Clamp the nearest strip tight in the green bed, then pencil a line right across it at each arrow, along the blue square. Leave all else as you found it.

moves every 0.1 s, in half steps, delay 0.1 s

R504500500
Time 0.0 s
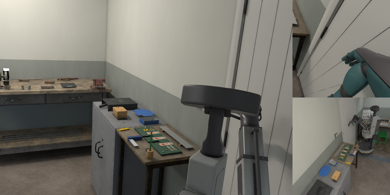C514 R632623554500600500556500583093t515490622i521603619m504605623r487605619l472601598e617592512

R504498500
R502490502e500490500
R502482502e498482502
R504474502e500474502
R504466500e502466498
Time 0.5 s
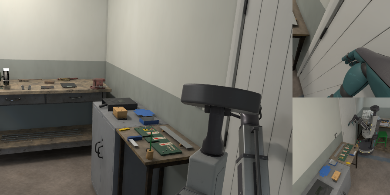C514 R632621554500600500556500583093t515490622i521603619m504605623r487605619l472601598e617590512

R504458500e500458500
R502450500e500450500
R502446502e500446502
R504448502e500448502
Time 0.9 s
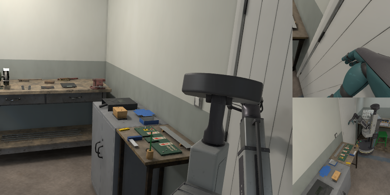C514 R632612554500600500556500583093t515490622i521603619m504605623r487605619l472601598e617581512

R504452500e502452500
R504456500e500456500
R504454502e500454500
R504458502e500456500
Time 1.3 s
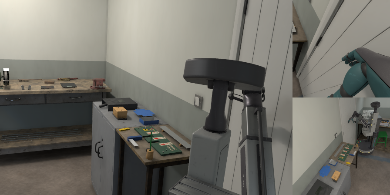C514 R632601554500600500556500583093t515490622i521603619m504605623r487605619l472601598e617570512

R504456500e500456500
R502456500e500456500
R502454502e500452500
R504454502e500454500
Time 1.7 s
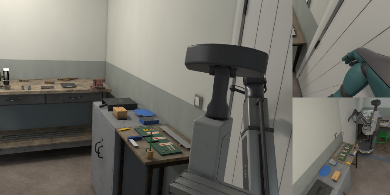C514 R632592554500600500556500583093t515490622i521603619m504605623r487605619l472601598e617561512

R504456500e502456500
R504456500e500456500
R504456502e500456500
R504462502e500462502
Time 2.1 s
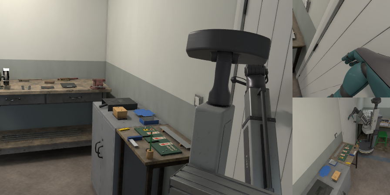C514 R632582554500600500556500583093t515490622i521603619m504605623r487605619l472601598e617551512

R504462500e500462500
R504456500e500456500
R504452502e500452500
R504456502e500454502
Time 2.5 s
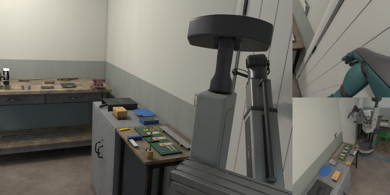C514 R632573554500600500556500583093t515490622i521603619m504605623r487605619l472601598e617542512

R504456502e500456500
R504460500e500460500
R504458500e500458500
R504456502e500456500
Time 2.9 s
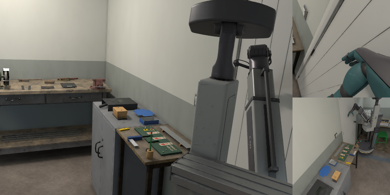C514 R632564554500600500556500583093t515490622i521603619m504605623r487605619l472601598e617533512

R504458502e500458500
R504466502e502466500
R504476500e500474500
R504484500e500482498
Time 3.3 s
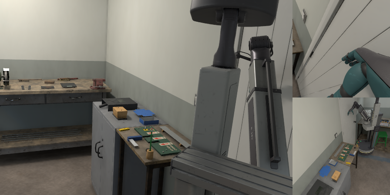C514 R632556554500600500556500583093t515490622i521603619m504605623r487605619l472601598e617525512

hold
hold
hold
hold
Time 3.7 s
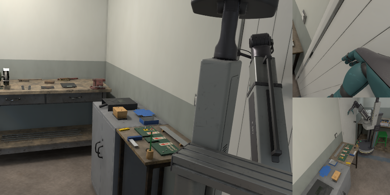C514 R632554554500600500556500583093t515490622i521603619m504605623r487605619l472601598e617523512

R504498502
hold
B499501500
B498504499
B497507499
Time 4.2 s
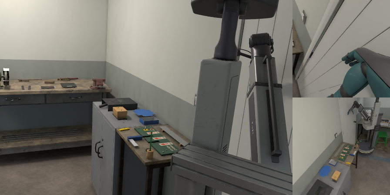C514 R632554554500600500556500583093t515490622i521603619m504605623r487605619l472601598e617522512

B496510498
B494513497
B493516497
B492519497
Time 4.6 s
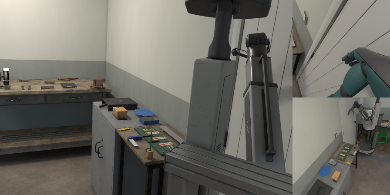C514 R628554554500600500557500582093t515490622i521603619m504605623r487605619l472601598e613522513

B491521496
B489524495
B488526495
B487530495
